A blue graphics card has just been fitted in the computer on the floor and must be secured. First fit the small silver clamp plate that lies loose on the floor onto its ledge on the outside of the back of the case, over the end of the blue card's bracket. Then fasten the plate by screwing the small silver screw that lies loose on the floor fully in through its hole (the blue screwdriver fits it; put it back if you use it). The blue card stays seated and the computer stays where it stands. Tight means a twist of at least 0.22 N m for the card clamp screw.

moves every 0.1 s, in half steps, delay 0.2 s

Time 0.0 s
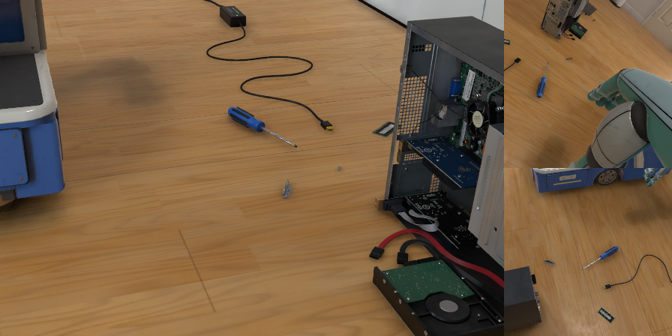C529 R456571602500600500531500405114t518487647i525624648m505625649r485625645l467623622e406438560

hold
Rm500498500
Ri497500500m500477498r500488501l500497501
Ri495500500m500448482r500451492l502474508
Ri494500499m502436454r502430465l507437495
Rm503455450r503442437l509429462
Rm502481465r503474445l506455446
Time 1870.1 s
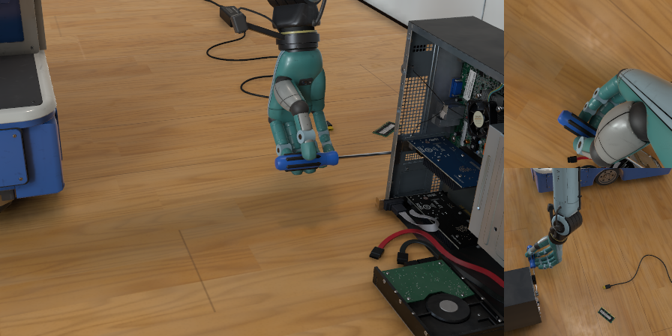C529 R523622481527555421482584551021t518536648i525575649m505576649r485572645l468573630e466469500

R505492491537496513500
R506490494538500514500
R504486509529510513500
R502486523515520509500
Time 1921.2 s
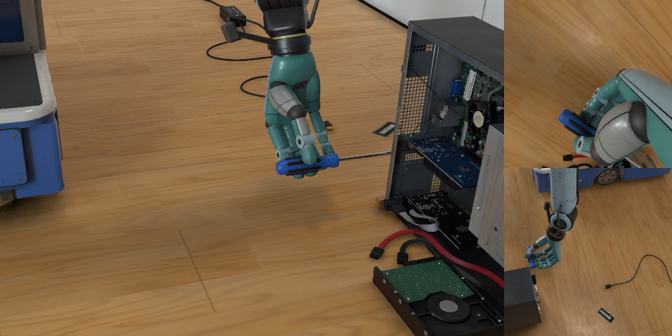C529 R523622479534555424482583552021t518537648i525575649m505576649r486572645l468573630e476463501

R501504506461500488500
R502502513469506490500
R500498519480510495500
R501496517
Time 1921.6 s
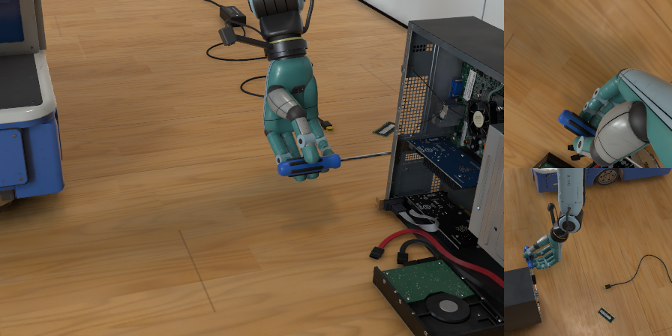C529 R523622479536540416486592537021t518537648i525575649m505576649r486572645l468573630e472470507

hold
hold
hold
hold
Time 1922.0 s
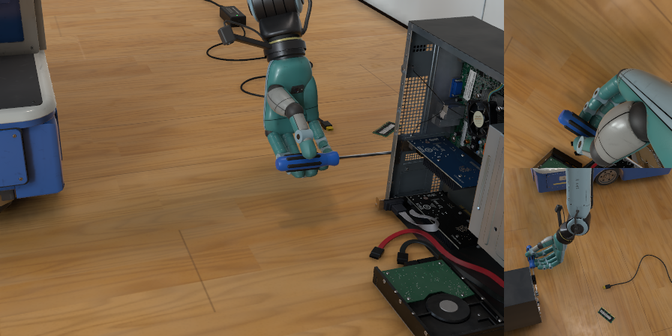C529 R523622481533536413488593534021t517537648i525575649m505576649r486572645l468573630e471473510

R503498511500506500500t499520493
R501498517497512501500
R501500517489512498500
R502502513478508494500
R502506508469502493500
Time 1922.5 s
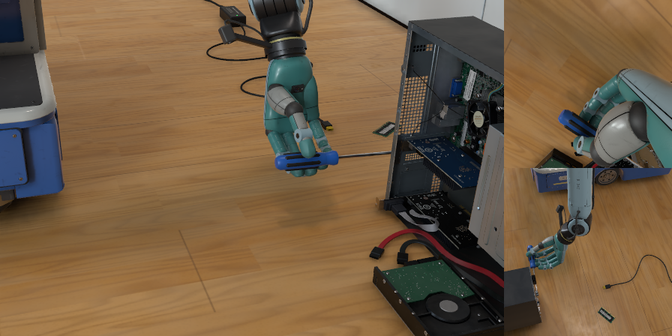C529 R523622482530535411489594533021t518537648i525575649m505576649r486572645l468573630e470474511

R502506504466498491500
R505504489473488490500
R506502475485478493500
R507498474504478500500
